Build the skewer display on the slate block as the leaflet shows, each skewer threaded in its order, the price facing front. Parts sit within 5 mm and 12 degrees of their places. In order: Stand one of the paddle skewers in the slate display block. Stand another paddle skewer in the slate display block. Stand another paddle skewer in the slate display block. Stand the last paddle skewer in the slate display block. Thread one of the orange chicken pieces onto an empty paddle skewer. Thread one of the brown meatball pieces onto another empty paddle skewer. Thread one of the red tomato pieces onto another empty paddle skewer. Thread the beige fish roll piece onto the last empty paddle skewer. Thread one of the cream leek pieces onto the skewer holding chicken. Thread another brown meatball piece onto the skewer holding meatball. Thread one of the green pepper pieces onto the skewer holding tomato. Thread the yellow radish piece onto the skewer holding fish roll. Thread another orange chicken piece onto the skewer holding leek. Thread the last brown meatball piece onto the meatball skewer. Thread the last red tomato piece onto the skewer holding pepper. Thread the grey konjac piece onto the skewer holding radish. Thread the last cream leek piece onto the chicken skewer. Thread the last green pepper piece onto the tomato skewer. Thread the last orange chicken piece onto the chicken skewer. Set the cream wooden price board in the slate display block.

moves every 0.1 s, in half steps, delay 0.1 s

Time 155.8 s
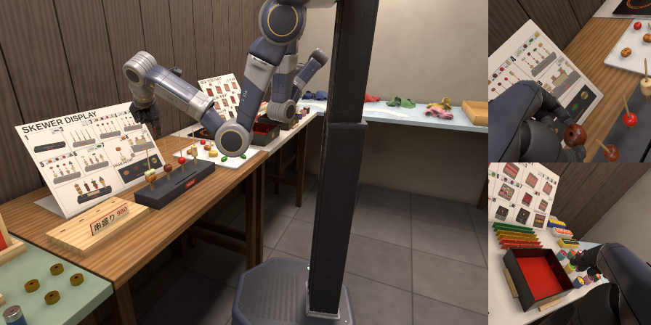C523 R562558625491594533476466591096t515488623i521606624m504606625r487607622l472604602e535564540 L425566480515598509553500415013t515474624i515436625m507455563r490458556l478458551e490558438

hold
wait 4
L503498500
hold
hold
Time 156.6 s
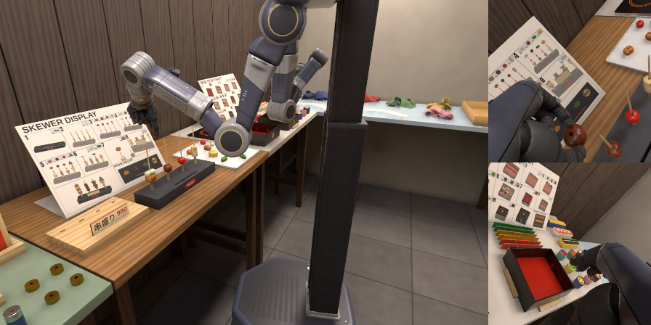C523 R562558625491594533476466591096t515488623i521606624m504606625r487607622l472604602e535564540 L425566480515598510554500416013t515474624i515436625m507455563r490458556l478458551e490558438

hold
L506500500499500499500
L508502503496500499500
L514502509496500499500
L518504510494500497500
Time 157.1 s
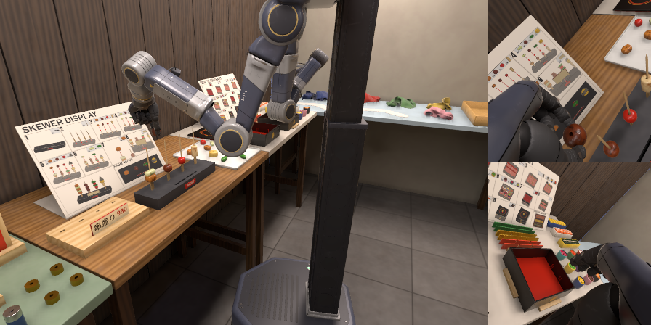C523 R562558625491594533476466591096t515488623i521606624m504606625r487607622l472604602e535564540 L426566481516598507554498416013t515474624i515436625m507455563r490458556l478458551e491559438

L520504512493500496500
L520504512493500496500
L515504507494500497500
L510504504497500497500
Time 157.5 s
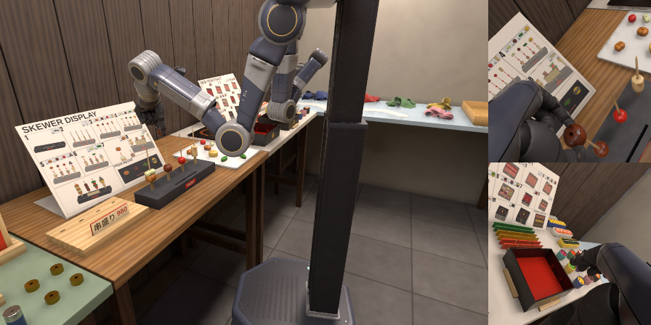C523 R562558625491594533476466591096t515488623i521606624m504606625r487607622l472604602e535564540 L430567483518598503554492416013t515474624i515436625m507455563r490458556l478458551e491559439

L507504501499500499500
L503506500
L501510499
L501510499
